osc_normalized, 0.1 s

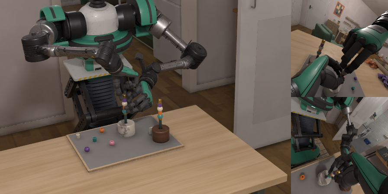R 535 -79 168, 0 1 -100, -54 84 1, 20, tips 15 29 124, 24 64 125, 6 65 125, -10 41 66, -21 39 60. L 536 -72 114, 15 -89 -42, -99 -17 1, 8, tips 15 -34 124, 24 -56 126, 6 -58 124, -10 -43 56, -22 -42 51. Base. Camera 2057 -626 884, -84 35 -41, 40 91 -4

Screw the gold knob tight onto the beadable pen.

[0.000, 0.000, 0.000, 0.000, 0.000, 0.000, 0.57, 0.000, 0.000, 0.000, 0.000, 0.000, 0.000, 0.000, 0.000, 0.000, 0.000, 0.000, 0.000, 0.000, 0.000, 0.000, 0.000, 0.000, 0.000, 0.000, 0.000, 0.000, 1.00, 0.000, 0.000, 0.000, 0.000, 0.000, 0.000, 0.000, 0.000, 0.000, 0.000, 0.000, 0.000, 0.000, 0.000, 0.000, 0.000, 0.000, 0.000]
